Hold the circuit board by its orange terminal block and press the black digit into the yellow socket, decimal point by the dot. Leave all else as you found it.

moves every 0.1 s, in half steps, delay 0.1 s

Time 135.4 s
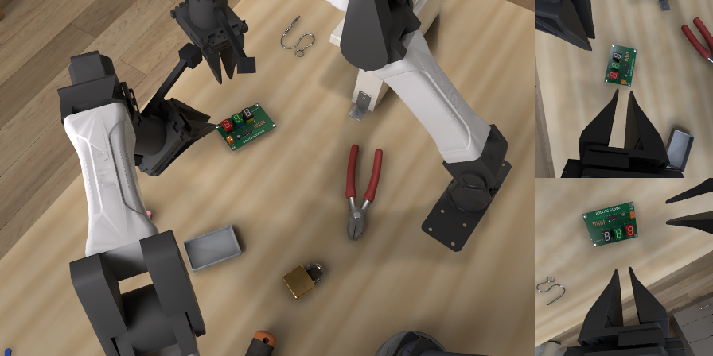C562 R485669386493600497416493445017 L480669365548580535561499421016

done
